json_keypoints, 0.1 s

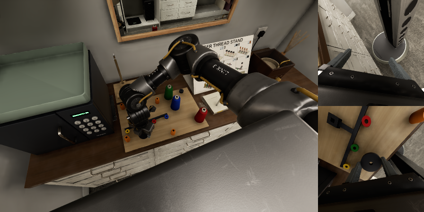R 385 -46 963, 0 0 -100, -72 -69 0, 56. L 123 203 909, -9 -66 -74, -57 65 -51, 110. Base. Head -22 57. Camera 115 -24 1620, 50 -20 -84, -37 -93 0
{"right": {"points": [384.3, -46.4, 1082.9, 412.3, -19.9, 963.0, 357.1, -72.8, 962.7]}, "left": {"points": [133.4, 282.2, 998.6, 85.9, 244.7, 876.3, 160.1, 160.8, 942.3]}, "base": [0.0, 0.0, 0.000], "head": [-0.383, 0.997]}

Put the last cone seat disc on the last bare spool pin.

{"right": {"points": [392.5, -95.7, 1110.7, 416.5, -72.5, 990.8, 368.6, -118.5, 990.7]}, "left": {"points": [133.2, 281.0, 999.0, 85.7, 243.6, 876.7, 159.9, 159.7, 942.6]}, "head": [-0.381, 0.997]}
